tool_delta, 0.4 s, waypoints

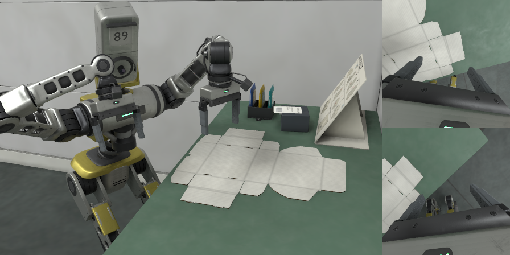R -207 446 987, 20 95 -23, -77 0 -64, 110. L 68 436 1050, 0 100 0, -77 0 -64, 110. Base. Camera 661, -1 39 92, 100 4 0

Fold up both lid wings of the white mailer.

R500500500500500500500 L500500500500500500500 B500500638
